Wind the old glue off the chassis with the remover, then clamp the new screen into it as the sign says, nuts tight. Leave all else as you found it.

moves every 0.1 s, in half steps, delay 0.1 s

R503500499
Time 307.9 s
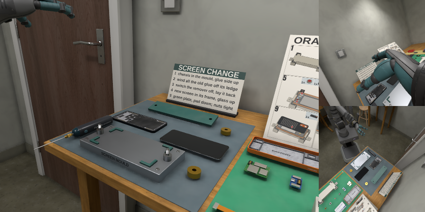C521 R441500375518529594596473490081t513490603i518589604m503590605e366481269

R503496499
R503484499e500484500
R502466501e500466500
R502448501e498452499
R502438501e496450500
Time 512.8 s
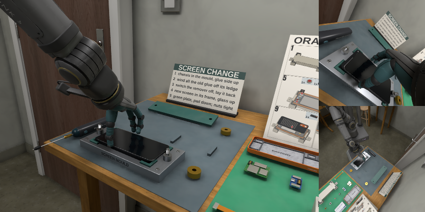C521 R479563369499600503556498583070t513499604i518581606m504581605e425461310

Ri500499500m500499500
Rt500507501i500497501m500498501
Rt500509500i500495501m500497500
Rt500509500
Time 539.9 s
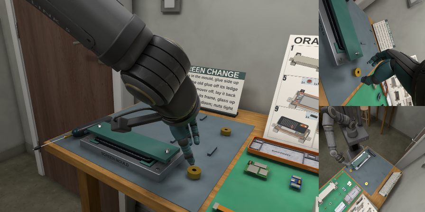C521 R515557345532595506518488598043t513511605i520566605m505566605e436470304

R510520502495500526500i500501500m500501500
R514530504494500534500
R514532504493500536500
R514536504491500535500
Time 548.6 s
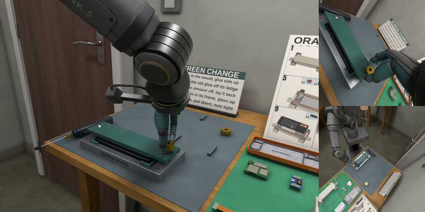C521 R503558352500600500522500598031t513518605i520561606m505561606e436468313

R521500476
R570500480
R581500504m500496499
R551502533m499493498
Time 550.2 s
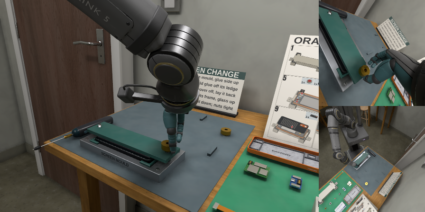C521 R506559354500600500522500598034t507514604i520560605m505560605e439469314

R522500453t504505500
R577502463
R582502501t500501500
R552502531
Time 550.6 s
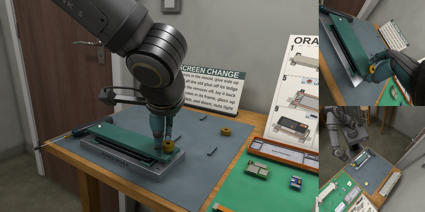C521 R504558350500600500521500598033t513518604i520562605m506566606e437469312

R480500546
R425500537
R419500496
R449500467t506504500
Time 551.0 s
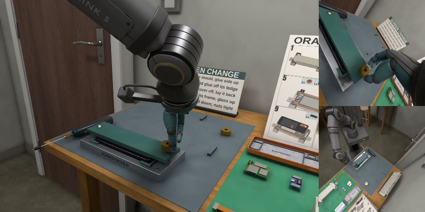C521 R508559354500600500522500598031t510517604i520560605m506561605e439469314

R522500453t504505500
R577500463t501502500
R582500501
R550502530m499494499
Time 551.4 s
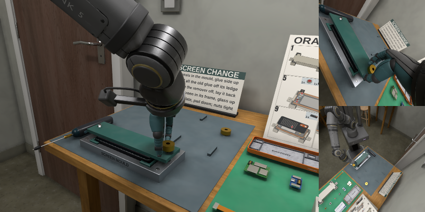C521 R504559350500600500521500598033t513518604i521562605m506566606e437469312

R479500548m500498500
R427500543
R425500522t500499500m500501500
R451500514t507504500
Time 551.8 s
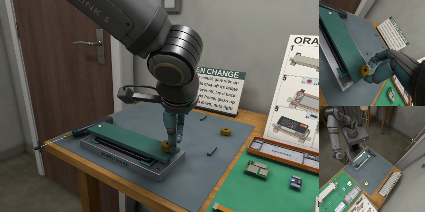C521 R506559354500600500522500598034t507514604i520560605m506560605e439469314

Rt506508500
Rt501503500
Rt500501500
R500500496
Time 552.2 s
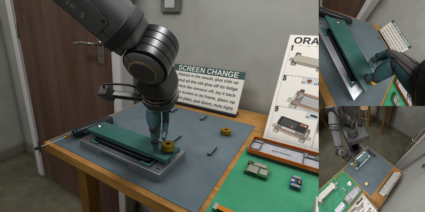C521 R500559356500600500522500598030t514519605i520560605m506561605e435467314

R495500476
R498498454
R536498448
R578500462
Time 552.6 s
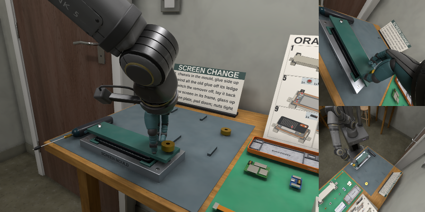C521 R499559352500600500522500598030t513518605i520560605m506561605e434466313

R582502503
R552502531m499494499
R479500548
R425498537
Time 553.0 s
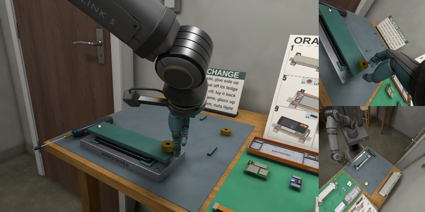C521 R510559352500600500522500598030t513518605i520561605m505561605e441472313

R420498498
R449500467
R522500453
R575502463
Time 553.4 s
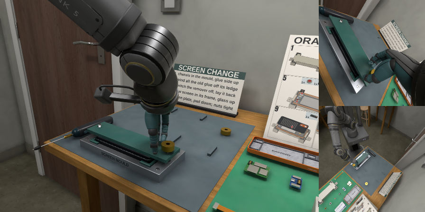C521 R499559352501600500522500598031t512517605i520560605m505560605e435466313

R582502501
R552502531
R479500548
R425498537
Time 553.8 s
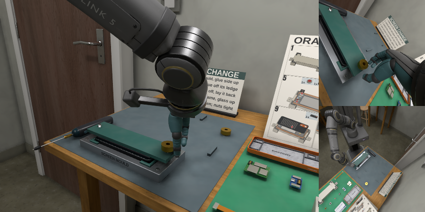C521 R510559352500600500522500598030t513518605i520561605m505561605e441472313

R418500497
R449500467
R522500453
R577500463
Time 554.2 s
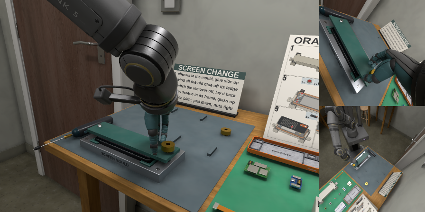C521 R499559352501600500522500598031t512517605i520560605m505560605e435467313

R582502501
R552502531
R480500546
R425498537
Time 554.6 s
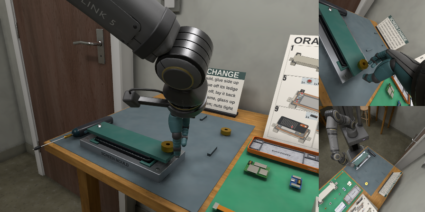C521 R510559352500600500522500598030t513518605i520561605m505561605e441472312

R418498497
R449500467
R522500453
R577502463
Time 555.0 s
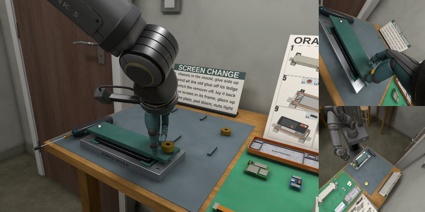C521 R499559352501600500522500598031t512517605i520560605m505560605e435467313

R582502501
R550502530
R478500547
R425498537
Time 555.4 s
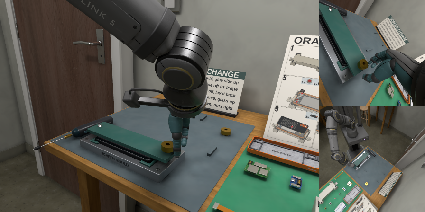C521 R510559352500600500522500598030t513518605i520561605m505561605e441472312

R420500498
R451500466
R522500453
R575500463
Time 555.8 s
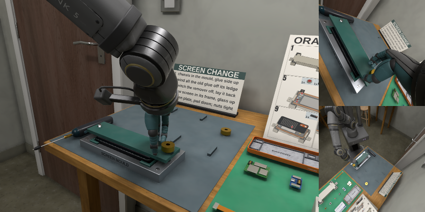C521 R499559352501600500522500598031t512517605i520560605m505560605e435467312

R582502501
R559502530
R525502539
hold
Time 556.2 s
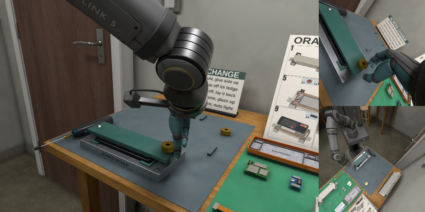C521 R511560352500600500521500598030t513518605i520561605m505561605e442472312

hold
hold
hold
R455498509
R416498512
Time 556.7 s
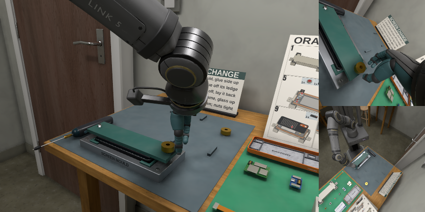C521 R511560354500600500522500598030t513518605i520560605m505560605e443473313

R415498490
R447500466
R522500453t504505500
R575500463t501501500
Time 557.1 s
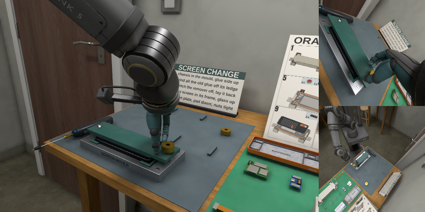C521 R499559353501600500522500598031t512517605i520560605m505560605e435467312

R582500501
R552502531
R479502548
R427500538
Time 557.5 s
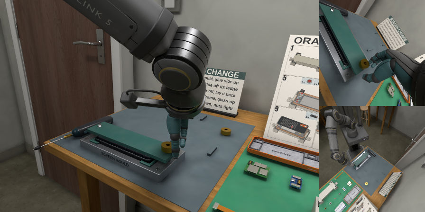C521 R510559351500600500522500598031t513518605i520561605m505561605e441472312

R421498496
R450498465t506505500
R521500452
R575500463
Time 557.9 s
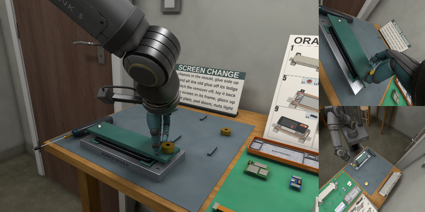C521 R499559353500600500522500598032t512516605i520560605m505560605e435467312

R582502501
R552502531
R479500548
R427498538e457460519
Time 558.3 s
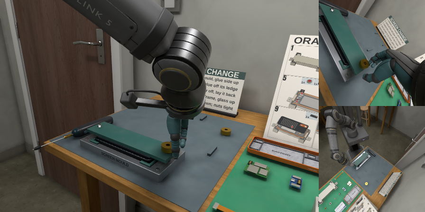C521 R510560351500600500522500598030t513518605i520561605m505561605e442472312

R421498496e448458504
R449500467
R521500452t506505500
R575500463t501502500
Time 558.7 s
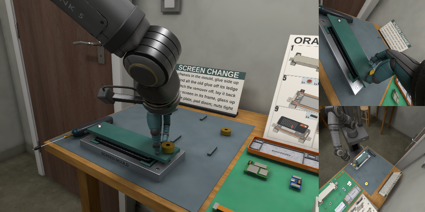C521 R499559353501600500522500598031t512517605i520560605m505560605e435467313

R582500501
R550502530t499500500
R479500548
R429500539500498500500
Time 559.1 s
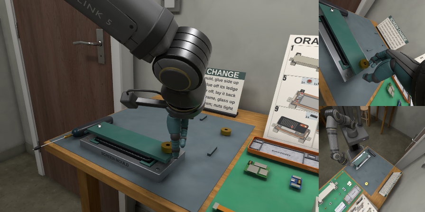C521 R509559350500600500521500598031t513518605i520562605m505561606e441472313

R434498506500486500500
R467500486500470500500t506505500
R508500477500460500500t505506499
R523502482499454502500t502502500
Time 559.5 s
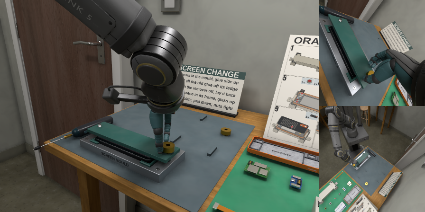C521 R501559354500600500515500599032t511516605i520560605m505560605e437469313

R521500492499454502500
R514500497500456500500t499499500
R507500499500470500500
hold
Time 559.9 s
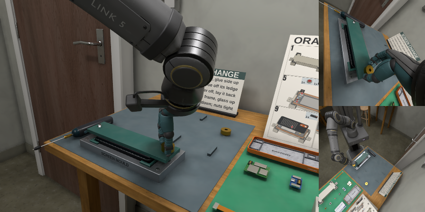C521 R504560352500600500487500599030t513518605i520560605m505560605e444475312

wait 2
R502498501
Rt500503500i500498500m500497500
Rt500505500i500495500m500495500
Rm500495500
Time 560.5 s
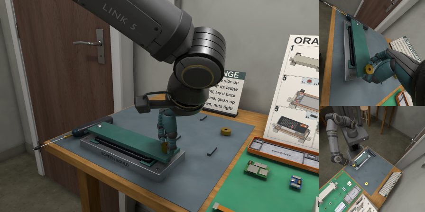C521 R505559352500600500481500598030t512518604i520560605m505560605e445476313

Rt500504500i500495500m500495500
Rt500501500i500499500m500499500
R500500500t501514496i499493498m500493497
Rt503527490i498487496m499487494
Rt504535483i497482493m499483491
Rm499484492
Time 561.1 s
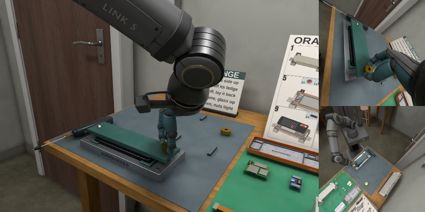C521 R505560352500600500481500598020t513523604i520556605m505555605e445476313

Rt504534484i497481493m500483492
hold
R499498502500510500500
R498498499500520500500
R498498499500528500500
R498498499500530500500
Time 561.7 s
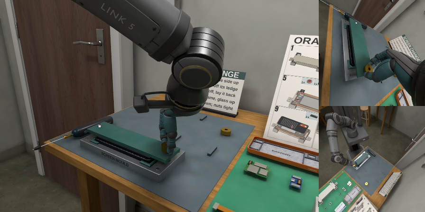C521 R505560352500600500486500599019t512524604i519556605m506555605e444475312

R500498500500532500500
R500498500500532500500
R500498500500532500500
R502498501500532500500t509534483m497482491
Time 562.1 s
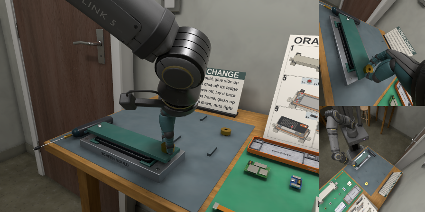C521 R505560352500600500504500600018t509524604i519555605m507555605e441472312

R502498501500532500500
R502498501500532500500
R502498501500532500500t513534484m500483492
R502498501500532500500
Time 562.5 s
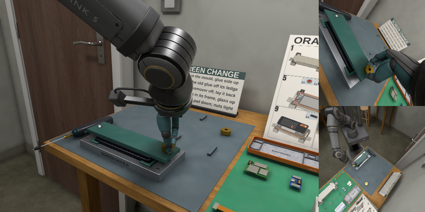C521 R504560352500600500523500597017t506525603i519554605m504554605e438469313

R503498499500526500500
R501498498500518500500t515534483
R501498498500514500500
R500498500500512500500t517534483m497482491
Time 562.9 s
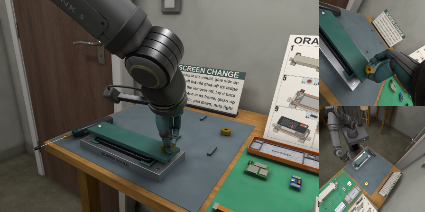C521 R505560352500600500538500593017t505525603i519554605m507554605e436467314

R500500500500498500500
hold
Rt518534482m502487493
Rt518534482i497481492m503490495
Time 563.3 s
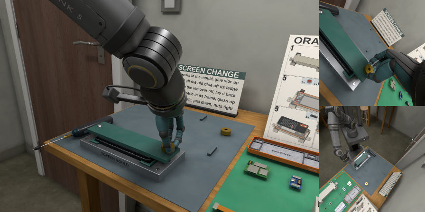C521 R505560352500600500538500592014t506526603i520555605m501550604e436467314

hold
R497498503500502500500
R489498506499508502500t513532483i499478492
R488498508499516502500
